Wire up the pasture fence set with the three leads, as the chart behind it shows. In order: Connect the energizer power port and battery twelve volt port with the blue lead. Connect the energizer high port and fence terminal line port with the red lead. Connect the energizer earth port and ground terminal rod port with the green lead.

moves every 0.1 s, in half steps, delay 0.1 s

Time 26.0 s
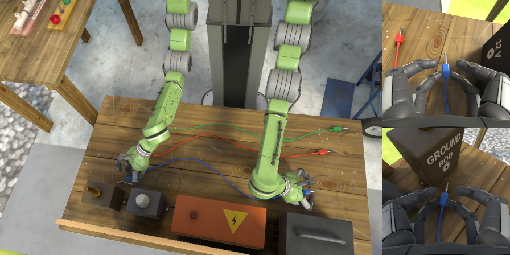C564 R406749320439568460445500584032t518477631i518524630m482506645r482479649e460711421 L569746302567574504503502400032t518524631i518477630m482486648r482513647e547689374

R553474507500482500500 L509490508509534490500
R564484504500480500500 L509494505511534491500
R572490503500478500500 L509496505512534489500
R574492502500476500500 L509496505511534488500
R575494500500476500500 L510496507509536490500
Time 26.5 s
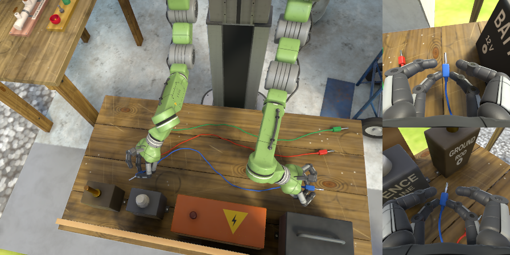C564 R421742322447568450432500573032t518477631i518524630m482506645r482479649e464712429 L571742304572568489473513404032t518524631i518477630m482486648r482513647e549693384

R575492500500476500500 L510496507509536490500
R575492500500476500500 L507496507509534490500
R574492502500476500500 L507496507509534490500
R574494502499476499500 L510496507509534490500
R575494500499476499500 L510496507509534490500
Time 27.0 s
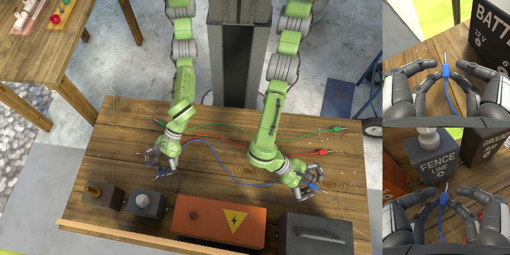C564 R442741321459568440417499556032t518477631i518524630m482506645r482479649e467712435 L573741304572563471446525420032t518524631i518477630m482486648r482513647e552699396

R574496499500478500500 L510496507509536490500
R575496498500478500500 L510496507511536491500
R575498498500478497500 L510498504511534491500
R573500496500478497500 L510500501508534491500
R575502495500480500500 L510502501508534491500
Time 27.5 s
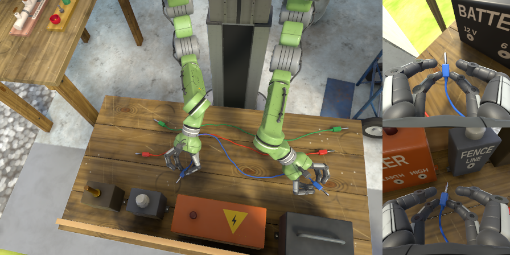C564 R463740320473568432407500538032t518477631i518524630m482506645r482479649e468712438 L576740305565560454426538445032t518524631i518477630m482486648r482513647e557702408

R575502495500480500500 L511502502509534490500
R573502496500480500500 L511504502509534490500
R573502496499480499500 L510502501509536490500
R575502495499480499500 L511502502509536490500
R573502493500480500500 L511502502509534490500
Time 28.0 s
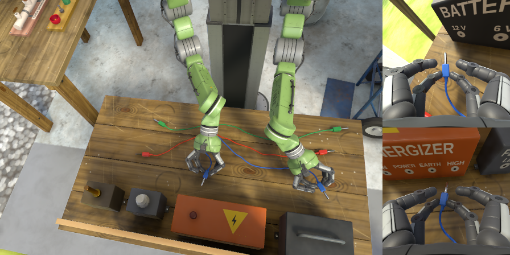C564 R484741318485568428402500520032t518477631i518524630m482506645r482479649e470713436 L578742304553560440416549475032t518524631i518477630m482486648r482513647e561703417

R570502494501480499500 L510502501511534491500
R566502492500480497500 L511504499511534491500
R555504487499484499500 L511504497508534491500
R540506480500488500500 L508504494508532491500
R524508476500492500500 L505506483507524493500
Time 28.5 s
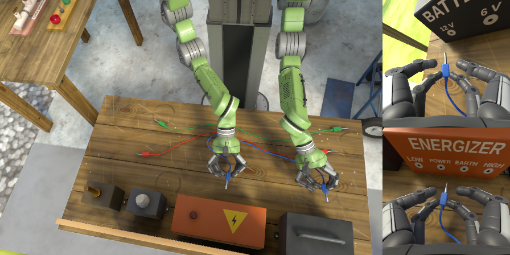C564 R502742315498568427400500502032t518477631i518524630m482506645r482479649e474712431 L581743303537562431419558508032t518524631i518477630m482486648r482513648e563703424

R510508477 L500510473504518496500
R500508482 L496510472
R498502487 L495508479
R498500496 L497502492500500500500
R499498501500498500500
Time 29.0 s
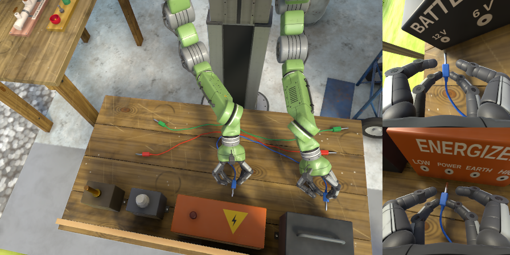C564 R506744309501568427400500499032t518477631i518524630m482506645r482479649e476711426 L581746297530563428423560521032t518524631i518477630m482486648r482513648e563702419

L500496503
hold
R499498501
hold
hold
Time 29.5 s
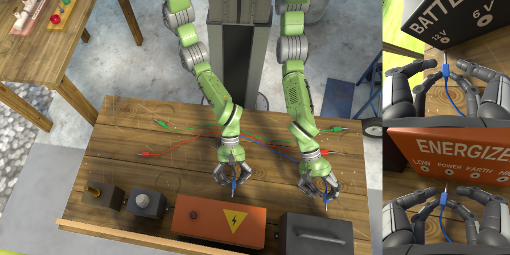C564 R506744309501568427400500498032t518477631i518524630m482506645r482479649e476711426 L581746296530563429423560521032t518524631i518477630m482486648r482513648e563702418

hold
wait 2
L497498503
R497498503 L496498502
hold
hold
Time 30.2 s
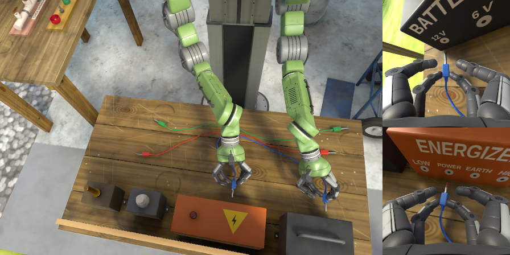C564 R506744309501568427400500498032t518477631i518524630m482506645r482479649e476711426 L580746296530563429423560521032t518524631i518477630m482486648r482513648e563702418

hold
R498498493 L497498494
R496498483499498499500 L493498483
R493498475500496500500 L490500472500498500500
R491500468500496500500 L490500467497498500500
R493500469 L490498469
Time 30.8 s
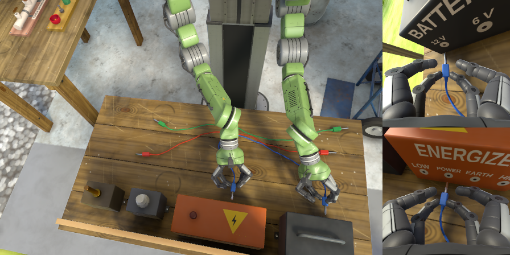C564 R505744306502568427400500497032t518477631i518524630m482506645r482479649e476711423 L579746293531563429423560520032t518524631i518477630m482486648r482513648e563702414

R495498476500498500500 L495496476
R496496486 L496496486500500500500
R498498493 L497498492
L497500497
hold
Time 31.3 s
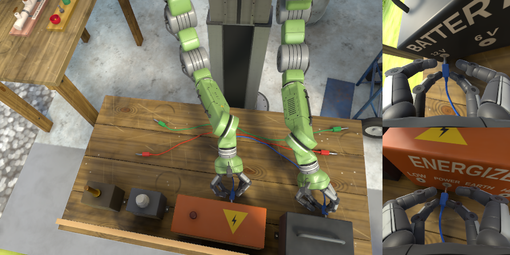C564 R504744299504568427400500495032t518477631i518524630m482506645r482479649e477709418 L578746286531563428422560519032t518524631i518477630m482486648r482514648e563702408

R499498501 L499498501
hold
hold
R499498499 L498498496
R497498494499500499500 L497498492497502500500
R495498490493500499500 L497498489490508502500
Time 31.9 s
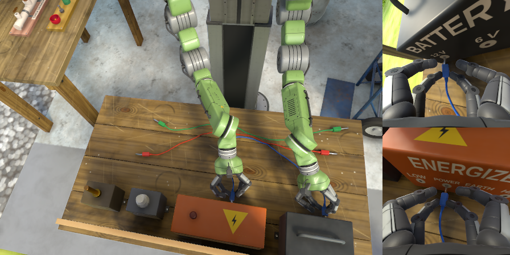C564 R504744299504568427400500495032t518477631i518524630m482506644r482479649e477709417 L578746285531562428422560519032t518524631i518477630m482486648r482514648e562702408

R494498486487500499500 L497498489482514505500
R495498485482500500500 L497498489478518507500
R495498485479500500500 L495500490476518505500
R495500488484500499500 L497498489480514504500
R495498488490500499500 L495498488487510502500
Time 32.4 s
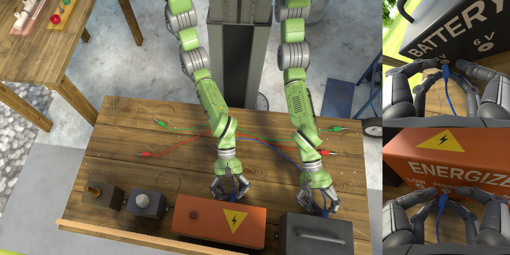C564 R503744296505558419400500494032t518477631i518524630m482503643r482477649e476711419 L578745284519551416422560519032t518524631i518477630m482486648r482513647e564705412

L495498488493506502500
hold
R497498489497502500500
hold
hold
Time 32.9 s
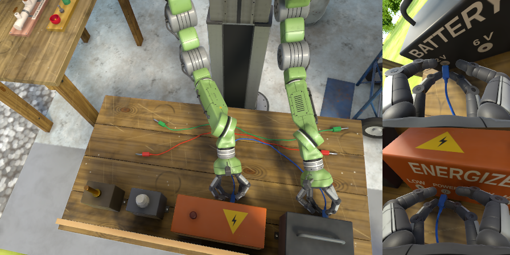C564 R503744296505557418400500495032t518476631i518524630m482502642r482477649e476712420 L578745283516548414422560519031t518524631i518477630m482486647r482513647e564706413

R497498497 L497498497
R499498504 L497496506
R499500504 L497498506
hold
hold
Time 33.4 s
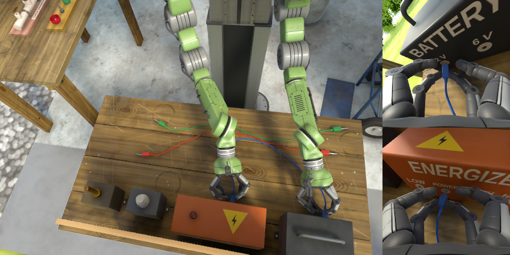C564 R503744296504556417400500495032t518476631i518524630m482503643r482477650e476713421 L578745284516548414422560519032t518524631i518477630m482486648r482513647e564706415

R500498503t500492503i500498500m500498491r500497498 Lt500507505i500503500m500495499r500506499
R500500503500504500500t500495500i500495500m500497488r500479497 L499500501t500508504i500505500m500470499r500531499
R502502504500508500500t500499499 L500502503497498500500t500503498i500505500
R505502507499510499500i500496500 L502502504t500499496
R505502507499510499500t500502499 L503500506t500498497
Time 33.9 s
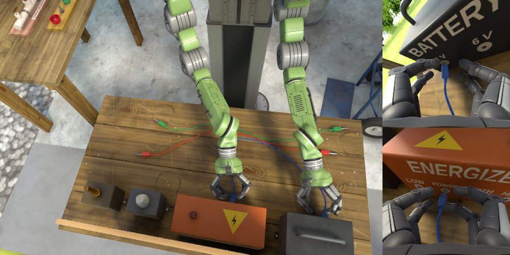C564 R503745297501556417400500499031t518473631i518520630m482502633r482460647e476713421 L578746284516547413422560518033t518529632i518481630m482461648r482539647e564706415

R505502507500510500500t500502500 L504500504499498501500
R506504505500510500500t500503500 L503502503t500500501
R504506504500510500500t500503500 L503504503499498499500t500499505i500507497m500513498r500487499
R506508505500510500500t500507500 L503504503499498499500t500509507i500501500m500502497r500498497
R506508505500510500500t500506498i500493497m500489493r500512499 L503502503497498500500t500504500i500499501m500505490r500495490
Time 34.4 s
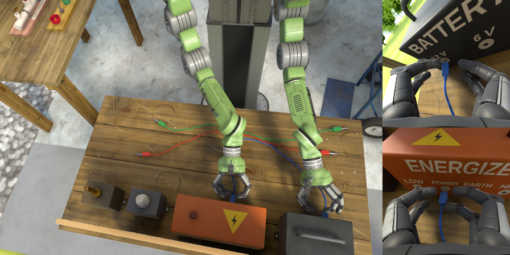C564 R504746298493555417400500508026t518477631i518518630m482504633r482456647e478713421 L579747285517546413422560516028t518528634i518485629m482462646r482538646e564707416

R506506505501510499500t500512494i500484491m500479484r500530494 L504502501t500494495m500506485r500494485
R509506505501510499500t500515490i500476484m500471473r500545485 L506502503499498501500m500508488r500492488
R510506507500508500500t500514492i500480487m500470471r500538485 Li500499500m500509493r500491493
R512506505500506500500t500505498i500492497m500473476r500523492 L503500503m500509498r500491498
R510504504t500492506i500515509m500520500r500503486 Lt500499500m500511500r500489500
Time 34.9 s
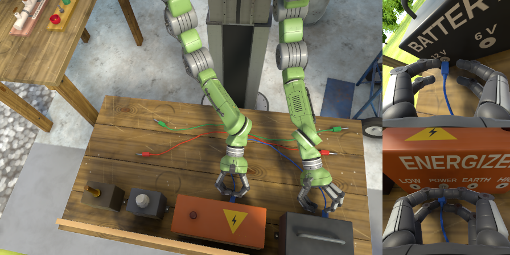C564 R504747299486555418401500516000t518491624i518503622m482500630r482479643e480713420 L579747285518545413421560514026t518524631i518482631m482472631r482528631e564708416

Rm500524500r500503484 Lt500494500m500505500r500495500
Rm500526499r500500483 Lt500495500m500505500r500495500
Rt500497502i500506502m500510501r500498496 L501500501499500499500
Rm500499501r500499503 Lt500499499i500505498m500505498r500495498
Rm500494501r500499505 Lt500492495i500515492m500515492r500485492
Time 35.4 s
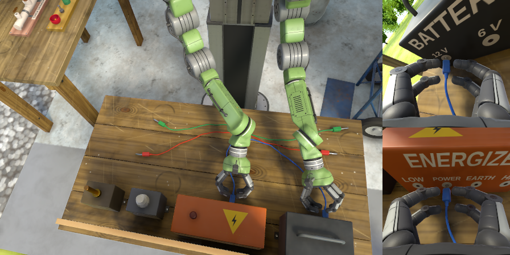C564 R506748298486556418401500517019t518482630i518518630m482524630r482483626e481713419 L580748285519545413421560514021t518519631i518482631m482482631r482518631e565708416

Rr500500503 Lt500500499i500501499m500502499r500498499
Lt500501501i500494502m500496502r500504502
Rr500500501 Li500491504m500492504r500508504
R497500500
hold
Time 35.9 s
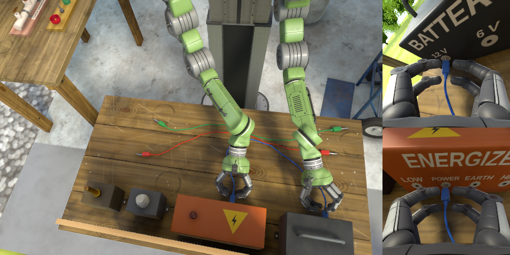C564 R505747299486556418401500517020t518482631i518518630m482518630r482482630e480713419 L580748285519545412421560514019t518518630i518483630m482483630r482517630e564708416

R497498503
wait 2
Rt500505500i500495500m500496501r500505500 Lt500494500i500504500m500505500r500495500
hold
Rt500504500i500495500m500495500r500505500 Li500504500m500505500
Rt500503500i500495500m500495500r500505500 Lt500497500i500504500m500505500r500495500
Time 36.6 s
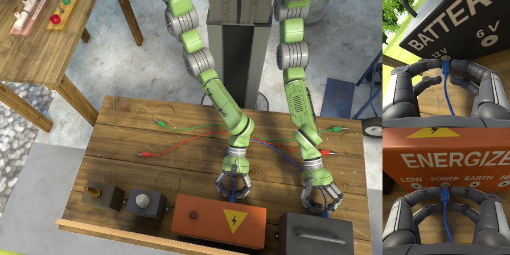C564 R505748299486556418401500517013t518486631i518515631m482516631r482485631e480713420 L580748285519545412421560514013t518514630i518485630m482485631r482515630e564708416

Rt500503500i500495500m500495500r500505500 Li500504500m500505500
Rt500503500i500495500m500495500r500505500 Lt500497500i500504500m500505500r500495500
Rt500504500i500495500m500495500r500506500 Lt500497500i500504500m500505500r500495500
Rt500504500i500495500m500495500r500501500 Lt500496500i500504500m500505499r500495500
Rt500504500i500495500m500500499r500500499 Lt500496500i500504500m500500499r500500499
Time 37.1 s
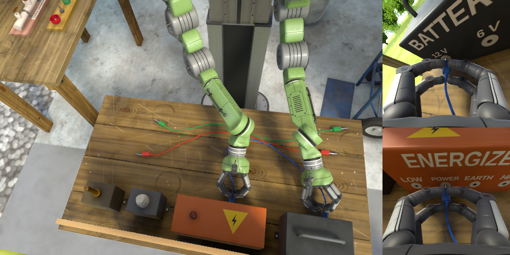C564 R505747299486556418401500517001t518490631i518508631m482509631r482491632e480713420 L580748285519545412421560514003t518509630i518490630m482491631r482509631e564708416

Rt500505500i500495500m500500499 Lt500496500i500505500r500501499
Rt500505499i500494499 Lt500496500i500505500
Rt500506499 Lt500496500i500505500
R499498499t500504498i500497498 L497498500t500495499i500506499
R498498496t500507495i500489493m500492496r500508496 L496498496t500499499i500503498r500499500
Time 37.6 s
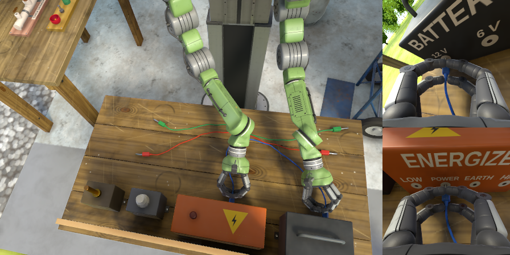C564 R505748299486556418401500517000t518494633i518506633m482509631r482490631e480713420 L580748285519545412421560514000t518506632i518493632m482490631r482510630e564708416

R497498489t500513489i500479484m500482488r500518488 L497498489t500494495i500511493m500509496r500491496
R495498479t500519484i500471475m500474480r500526480 L495498482t500487490i500520485m500518489r500482489
R493496472500500500500t500520483i500470473m500472478r500528478 L495498476t500481484i500528476m500527480r500474480
R493496466 L493498469t500480483i500529474m500528478r500473478
R493498466 L494500468500500500500
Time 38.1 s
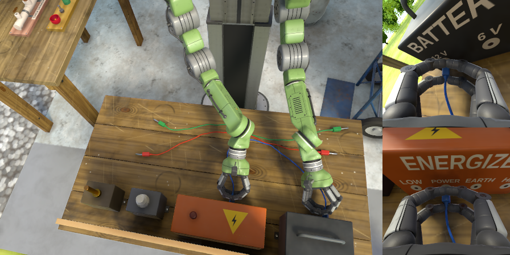C564 R505748297486556419401500517000t518495631i518505631m482509630r482490630e481712417 L580748283519545413421560514000t518505631i518494632m482490630r482510630e565708413

R493500469i500471474 L493500472t500481484i500528475
R493498472r500528479 L493498475m500528479r500472479
Lr500472479
hold
hold
